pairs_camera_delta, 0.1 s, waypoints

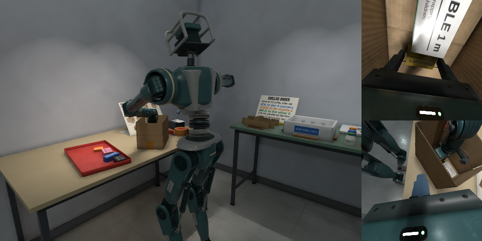R -18 -64 1614, -44 84 -31, -88 -32 36, 0. L -206 148 1608, 0 97 23, 100 2 -8, 83. Base. Camera 552, 0 -97 -24

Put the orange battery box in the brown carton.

R: position x=+0 y=+0 z=+0 rotation rx=+0.3 ry=+0.4 rz=-0.3 | L: position x=+0 y=-34 z=-8 rotation rx=-0.1 ry=-0.5 rz=-0.1 | base forward=+0 left=+0 turn_left=+0.0
